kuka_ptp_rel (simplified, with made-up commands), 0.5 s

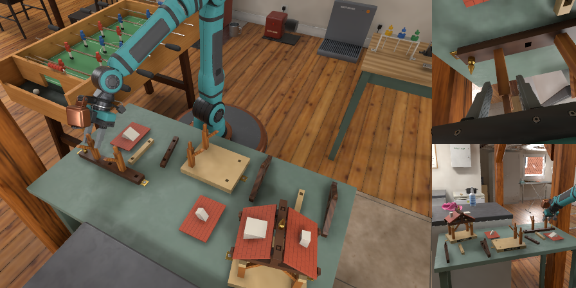R joints -4 -8 120 17 30 -25, 689 82 97, 61 20 -77, -30 95 0, 42. Camera 879 903 825, -49 -50 -71, -72 70 0

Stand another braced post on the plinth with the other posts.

PTP_REL {A1 -0.15, A2 0.47, A3 0.02, A4 0.10, A5 -0.51, A6 -0.05}
